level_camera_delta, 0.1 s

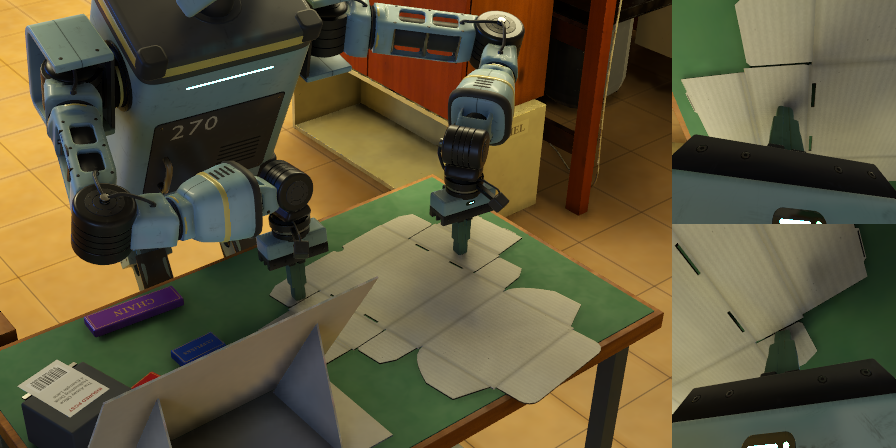R -70 1129 1562, 8 100 -4, -88 5 -47, 0. L 225 1130 1702, 1 100 0, -88 1 -47, 0. Base. Camera 1145, 0 54 84, 100 0 0

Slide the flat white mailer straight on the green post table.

R490508517506506509500 L499503499499507501501 B500500500
